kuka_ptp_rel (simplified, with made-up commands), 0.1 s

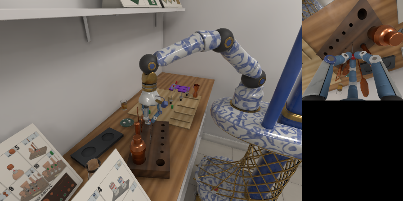R joints -56 46 -1 62 5 71 9, 383 497 185, -4 5 -100, 71 70 1, 7, tips 0 -10 146, 11 7 146, -10 7 146. Torso joints 532. Base. Camera 44 969 616, 50 -71 -49, -82 -57 -1

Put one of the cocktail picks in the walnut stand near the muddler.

PTP_REL {A1 -0.50, A2 -0.13, A3 -0.25, A4 0.77, A5 -0.50, A6 -0.85, A7 0.43}
GRIP(0.0)
